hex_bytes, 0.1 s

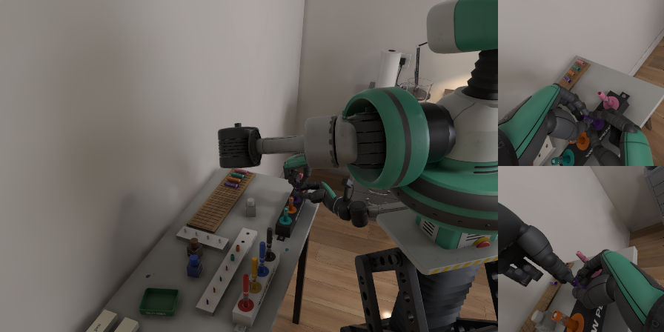R 165 766 1043, -95 21 22, 23 -1 97, 7, tips 15 34 124, 21 56 125, 7 57 125, -10 43 56, -22 42 51. L 162 729 1039, 1 100 -1, 75 -1 -67, 3, tips 17 -38 124, 24 -57 125, 6 -54 125, -10 -41 63, -21 -39 57. Base. Camera 840, 0 54 84, 100 0 0

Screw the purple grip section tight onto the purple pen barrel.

800800800800800800FFF8008008008008008008008008008008008008008008007F58048027F27E6AA8FFF7F77F07F08008008008008008008018017F4800800800800800800
